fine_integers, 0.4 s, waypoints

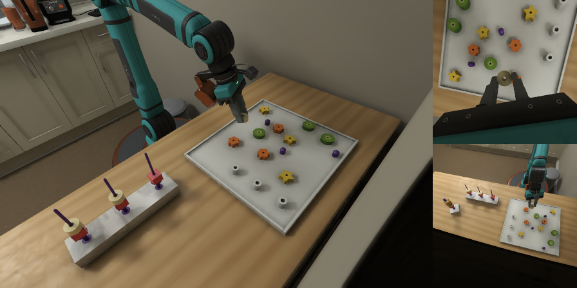R 574 86 116, 31 17 -94, 47 -88 0, 30. Camera 974 -306 540, -58 42 -70, 63 77 -6
57393,8649,11637,-29165,-7307,-5240,2952

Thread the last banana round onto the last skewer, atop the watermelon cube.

57135,-2754,15637,-29921,-5067,-5283,2720
